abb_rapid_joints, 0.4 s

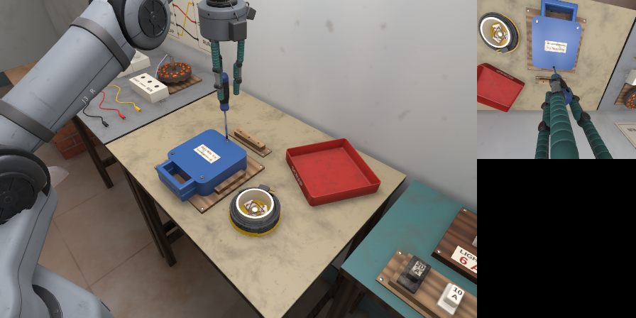R joints -36 45 61 24 -38 118 105, 676 29 229, -1 3 -100, -45 89 3, 36. Torso joints 800. Base. Camera 106 -282 594, 65 33 -68, 42 -91 -4
MoveAbsJ [-36.3,44.6,60.9,23.6,-38.4,118.4,105.2], vmax, fine, tool0;
g_MoveTo 36.4;
Set_torso [800.0];
Set_base [0.0,0.0,0.0];

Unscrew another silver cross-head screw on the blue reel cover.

MoveAbsJ [-29.0,35.0,56.7,33.4,-35.0,111.6,61.3], vmax, fine, tool0;
g_MoveTo 0.0;
